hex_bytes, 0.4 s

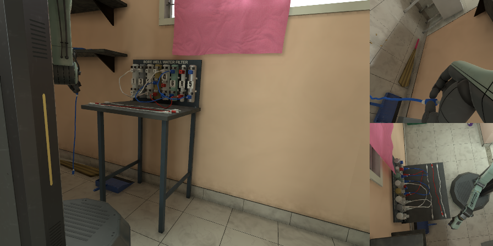R -672 96 1254, 34 91 23, -68 7 73, 1, tips 23 41 129, 24 68 131, 8 55 76, -13 52 68. Base. Camera 887, 1 20 98, 100 -5 0

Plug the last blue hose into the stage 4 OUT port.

62195F899A017E8D64FFF800800800800800800800800800800800800800800800
